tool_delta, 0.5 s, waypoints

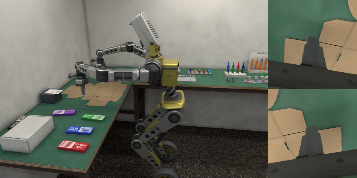R -318 600 1801, 0 100 0, 18 0 98, 0. L -393 601 1396, 0 100 0, 18 0 98, 0. Base. Camera 1432, -1 38 92, 100 3 0

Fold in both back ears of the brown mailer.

R501494561500500500500 L503510561500500500501 B500500500
